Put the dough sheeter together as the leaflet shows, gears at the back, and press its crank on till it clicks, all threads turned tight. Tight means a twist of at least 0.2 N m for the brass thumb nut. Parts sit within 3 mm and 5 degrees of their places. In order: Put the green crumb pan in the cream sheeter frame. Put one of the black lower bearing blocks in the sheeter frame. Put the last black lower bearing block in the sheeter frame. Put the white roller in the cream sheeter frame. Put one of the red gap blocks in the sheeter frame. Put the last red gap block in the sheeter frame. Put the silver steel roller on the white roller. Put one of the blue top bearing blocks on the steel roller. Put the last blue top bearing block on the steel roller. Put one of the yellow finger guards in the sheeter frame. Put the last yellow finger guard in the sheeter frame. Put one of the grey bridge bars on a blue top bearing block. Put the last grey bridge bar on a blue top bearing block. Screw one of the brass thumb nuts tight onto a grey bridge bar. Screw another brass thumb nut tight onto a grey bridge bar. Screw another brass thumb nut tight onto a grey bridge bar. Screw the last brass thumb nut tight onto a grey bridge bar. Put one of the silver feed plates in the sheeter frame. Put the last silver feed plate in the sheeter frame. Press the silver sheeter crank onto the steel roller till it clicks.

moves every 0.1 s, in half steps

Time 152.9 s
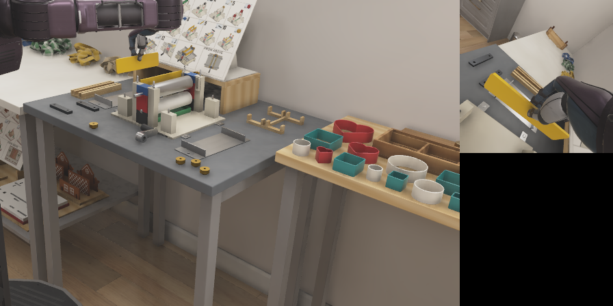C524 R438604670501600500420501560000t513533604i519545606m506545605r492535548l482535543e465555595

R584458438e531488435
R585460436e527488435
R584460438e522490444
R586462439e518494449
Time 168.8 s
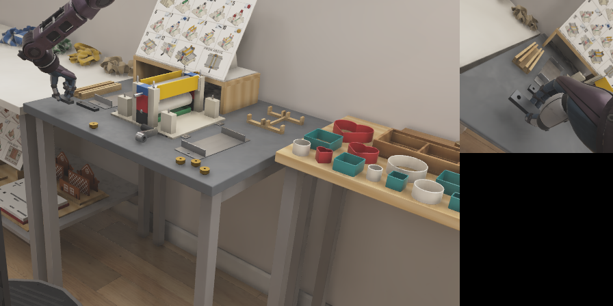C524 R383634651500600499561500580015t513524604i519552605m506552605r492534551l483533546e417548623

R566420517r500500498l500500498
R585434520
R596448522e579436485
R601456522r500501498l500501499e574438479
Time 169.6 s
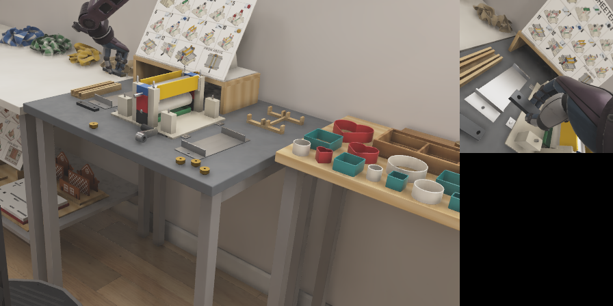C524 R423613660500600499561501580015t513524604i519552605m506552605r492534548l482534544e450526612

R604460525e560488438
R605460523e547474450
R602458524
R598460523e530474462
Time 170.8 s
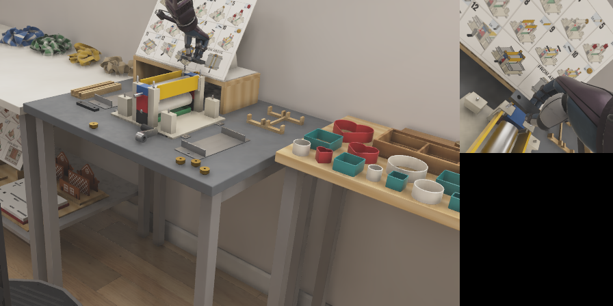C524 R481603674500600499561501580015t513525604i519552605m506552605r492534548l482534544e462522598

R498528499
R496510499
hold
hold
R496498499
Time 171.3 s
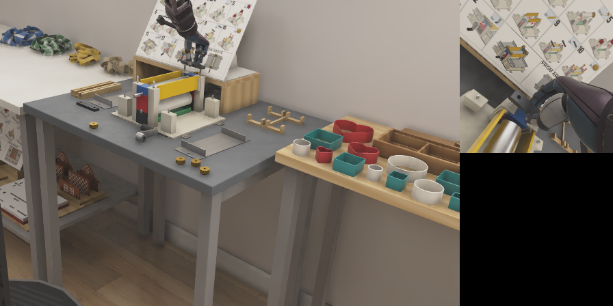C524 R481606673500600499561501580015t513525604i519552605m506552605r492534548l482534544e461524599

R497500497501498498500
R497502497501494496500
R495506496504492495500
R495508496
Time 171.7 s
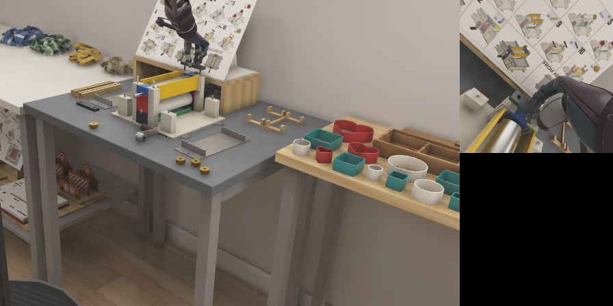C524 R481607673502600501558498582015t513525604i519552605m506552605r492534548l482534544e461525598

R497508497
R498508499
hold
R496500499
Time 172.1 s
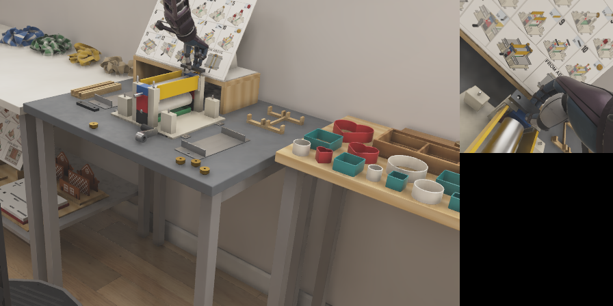C524 R481609673502600501557498582015t513525604i519552605m506552605r492534548l482534544e461526598

hold
hold
hold
Rt500517495i500492498m499490496r500501499l500501499
R498504499
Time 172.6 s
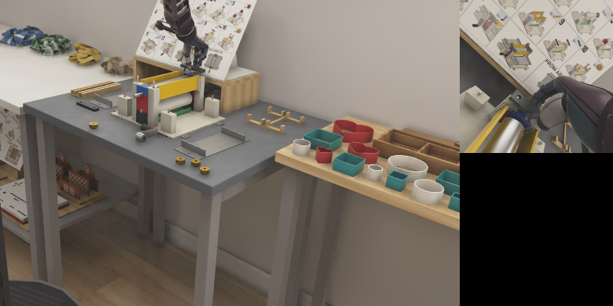C524 R481609673503600501557498582015t513524604i519552605m506552605r492535548l482534544e461526598

R498512499
R496516499
R496514499498498499500
R497510497
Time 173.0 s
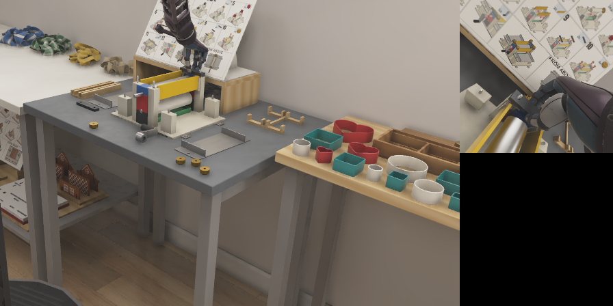C524 R481612673502600501557498582015t512524605i520552605m506552605r492535547l482535543e460529599

R497504497500500500500
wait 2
Rt500513496i499495498m499493497r500501500
Rt500505499i500498499m500497499
R496498499t500499500i500501500m500501500r500499500
Rt500497500i500503500m500503500r500499500
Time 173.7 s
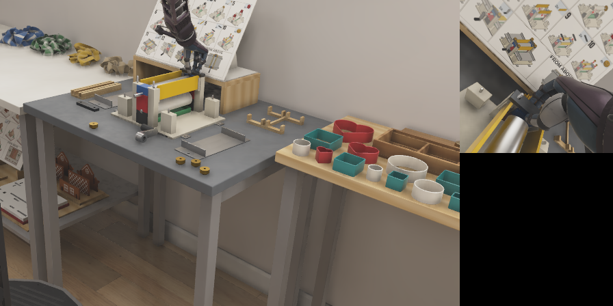C524 R481613673502600501557498582017t513523605i521553605m506553606r492536547l482535543e460529599

Rt500495500i500505500m500505500
Rt500493500i500508500m500509500r500500503l500500502
R498498499t500496500i500506500m500507500r500499503l500499503
Rm500504500r500499506l500498505
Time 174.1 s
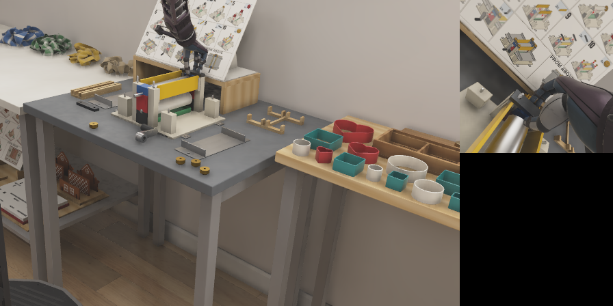C524 R481613673502600501557498582029t513517605i520558605m506559605r492535549l482534544e460529599

Ri499504501l500499503
Ri499501500l500500503
Rt500501500m499501500r500500503l501500503
Rm499501500
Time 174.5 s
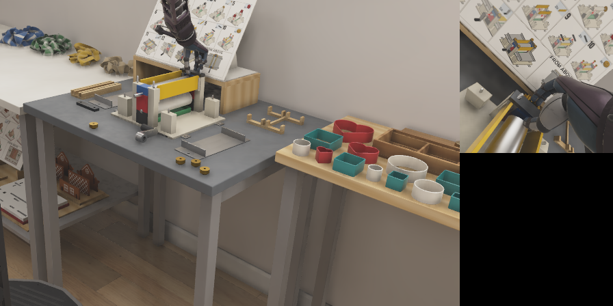C524 R481613673502600501557498582031t512517605i520561605m506561605r492534554l482533549e460529599

hold
hold
R496480499
R492458499i501500501
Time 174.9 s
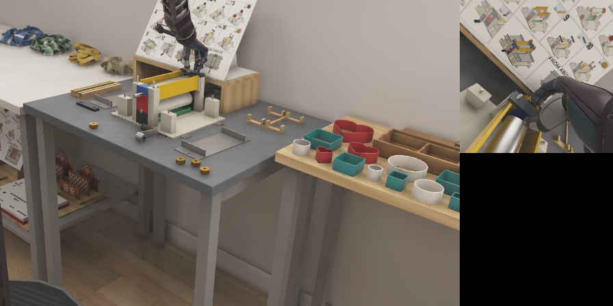C524 R481610673502600501557498582030t513518605i519561605m505561605r492534556l482533550e460528599

R474442496
R448444491m501499500e518458486
R420476486
R399512485499502502500i500500499
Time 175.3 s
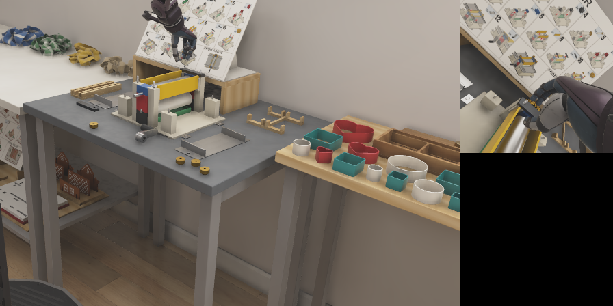C524 R469603671503600501557498582030t513518605i520561606m506561605r492534556l482533550e464521596

R391532484
R391534484e485522518
R391534484
R389534483
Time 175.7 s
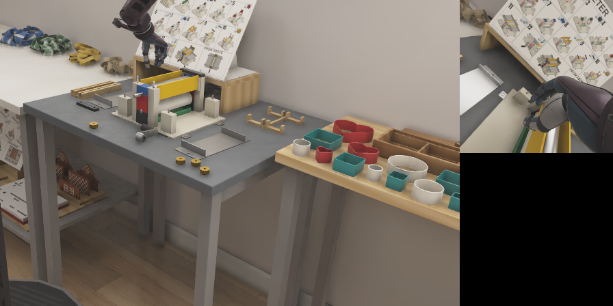C524 R446610668502600501558498582030t513518605i520561605m506560605r492534556l482533550e461526599

R389534483499502502500
R391534482e461536534
R391534482e456536537
R389536481e450540536
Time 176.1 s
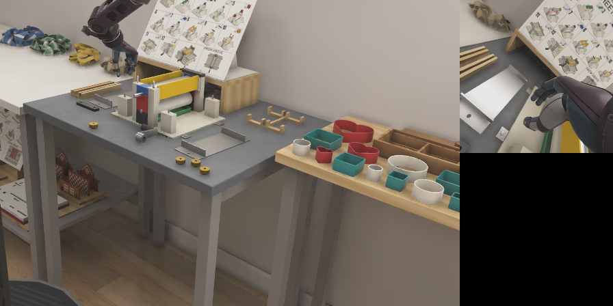C524 R424618664501600500559499581030t513518605i520561605m506560605r492534556l482533550e453534606

R391534484499502502500e444544534
R392536484e438546532
R403546484e434550528
R416556485
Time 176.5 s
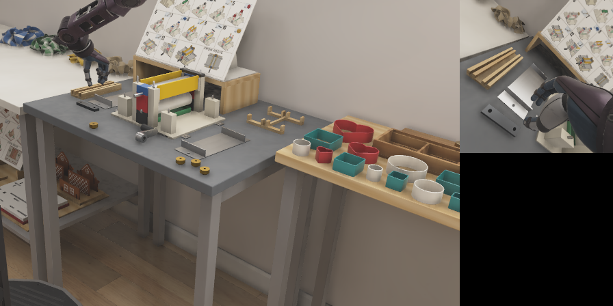C524 R402627661500600500559500580030t513518605i520561605m506560605r492534556l482533550e440544613

R448554491
R476546495
R494526500
R498510499
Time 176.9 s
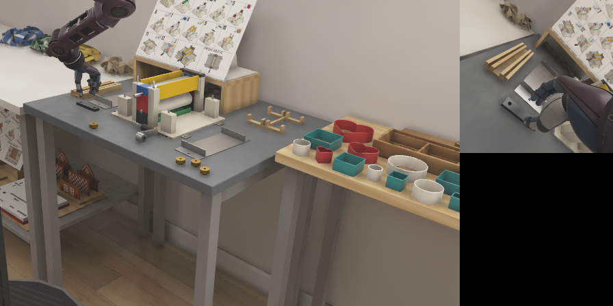C524 R398634660500600500559500580030t513518605i520561605m506560605r492534556l482533550e432552613

hold
hold
hold
R497520501500502500500
R497540501
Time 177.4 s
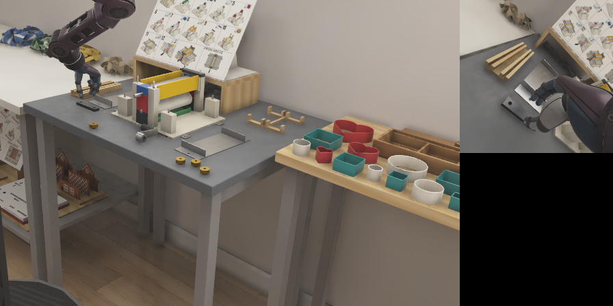C524 R398636660500600500560500580030t513518605i520561605m506560605r492534556l482533550e431553613

R497546501
R497542501e477520498
R498526499
R498508499500500500500
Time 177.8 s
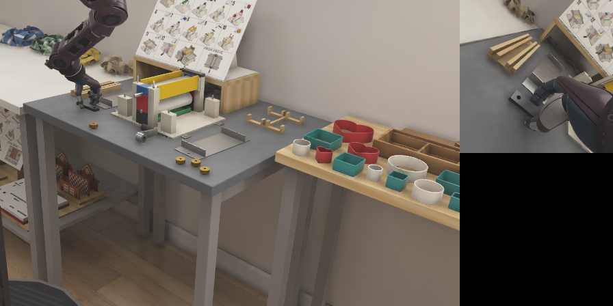C524 R398645661500600500560500580030t513518605i520561605m506560605r492534556l482533550e427558612

hold
hold
Rt500505500i499496500m500495500
hold
Rt500505500i500496500m500495500
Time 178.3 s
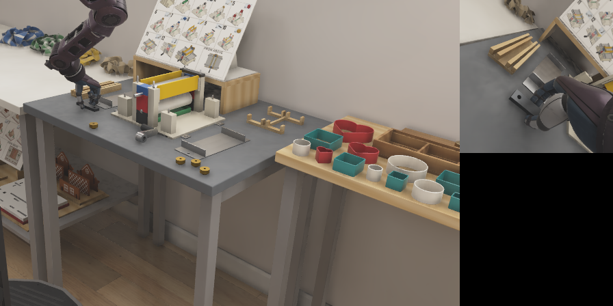C524 R398645660500600500560500580023t513522605i520557605m506556605r492534556l482533550e427558612

Rt500505500i500496500m500495500
Rt500505500i500496500m500495500
Rt500505500i500496500m500495500
Rt500501499i500496500m500500499
Rt500504499i500501500m499498499
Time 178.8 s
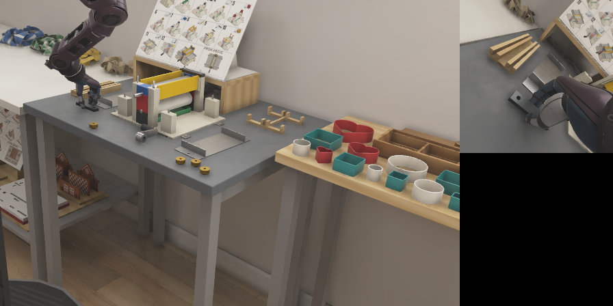C524 R398645660500600500560500580018t513523605i520553605m506554606r492534556l482533550e427557612

Rt501511497i499498499m499495498r500500499l500500499
Rt501518495i499495498m499491497r500500497l500500498
R498496499t502521493i499491497m500490496
R500478500t502519494l501500498
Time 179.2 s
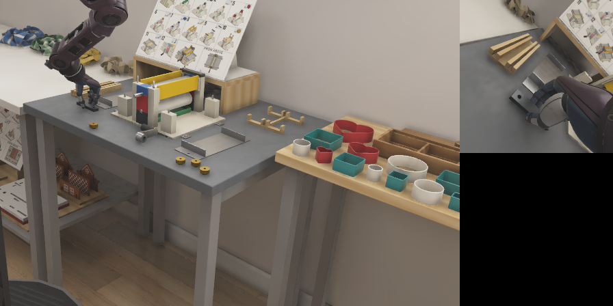C524 R398644660500600500560500580015t513526605i520554605m506553606r492534553l482533548e427557612

R505456498m500490496r500500498l501500498
R522430487t501518494r500500498
R540416475r500500498l500500498e571442493
R556414466e582434482
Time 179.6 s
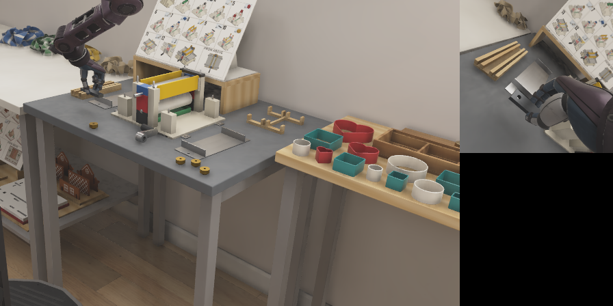C524 R404629657500600500560500580015t513526605i520554605m506553605r492534551l483533546e437549612

R567420459r499500498l500500498e583436468
R573422455e584438455
R575424456e578438447
R575424456r500501498l500501499e572436440
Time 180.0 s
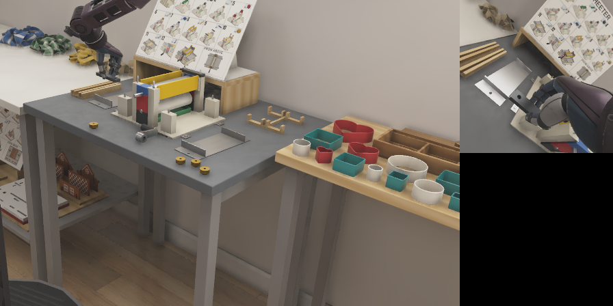C524 R419613648500600500560500580015t513526605i520554605m506553606r491533549l482533545e455536603

R573422455e568436430
R571424455e562436421
R573426455e555438412
R577434455r500501499l500501499e548442403
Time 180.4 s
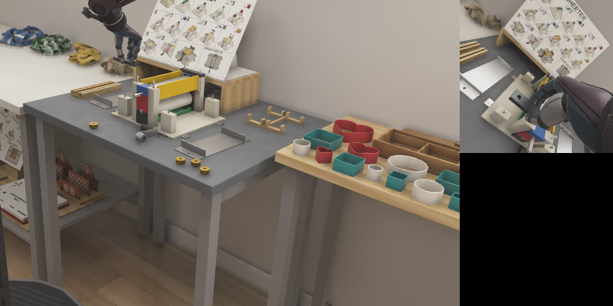C524 R435597639500600500560500580015t513526605i520554605m506553605r492534548l482534544e468523587

R578450453
R567502459
R550550470
R527564485e499536480
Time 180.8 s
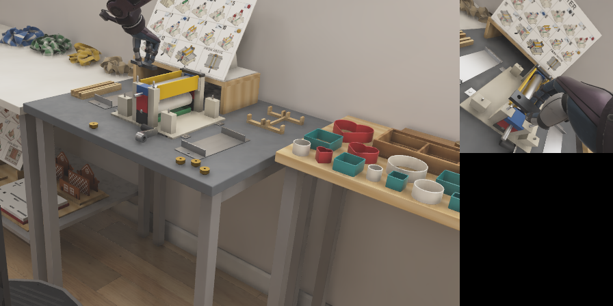C524 R449600631500600500560500580015t513526605i520554605m506553606r492535547l482535543e473519570

R508554495e497538492
R498530499e498520499
hold
hold
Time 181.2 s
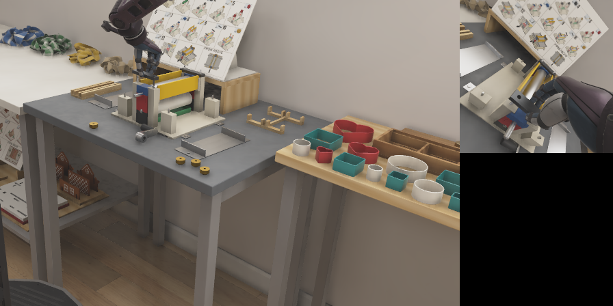C524 R449606631500600500560500580015t513526605i520554605m506553606r492535547l482535543e473524570

hold
hold
R498502499499500497500
R498506499500498496500
R497508501500498496500
